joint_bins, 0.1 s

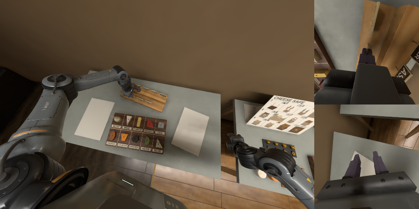R joints 60 79 -87 129 -54 -48 6, 409 -373 215, 49 -17 -86, -77 -54 -34, 36. L joints 64 46 -95 71 -62 -9 -157, 497 367 61, 0 0 -100, 100 -1 0, 3. Torso joints 557. Base. Head 22 69. Camera 212 21 865, 34 13 -93, 37 -93 0

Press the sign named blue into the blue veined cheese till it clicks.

128 128 128 128 128 128 128 98 128 128 128 128 128 128 128 0 128 128 128 128 128 128
